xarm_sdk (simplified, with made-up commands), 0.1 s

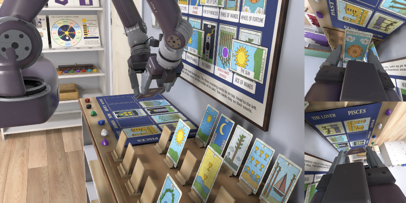R 445 -20 189, -4 57 -82, -100 -7 1, 70. L 442 29 164, 4 -56 -83, 100 7 1, 79. Base. Camera 109 -901 481, 33 88 -34, 94 -34 2
right.set_servo_cartesian([445.5, -20.4, 188.7, 179.6, 35.1, -86.4])
right.set_gripper_position(631)
left.set_servo_cartesian([442.3, 28.6, 163.8, 179.5, 34.2, 93.6])
left.set_gripper_position(712)
base.move(0.0, 0.0, 0.0)

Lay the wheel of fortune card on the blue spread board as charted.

right.set_servo_cartesian([445.5, -20.3, 188.7, 179.6, 35.1, -86.4])
right.set_gripper_position(622)
left.set_servo_cartesian([442.2, 28.6, 164.0, 179.4, 34.2, 93.6])
left.set_gripper_position(621)
base.move(0.2, 0.0, 0.0)
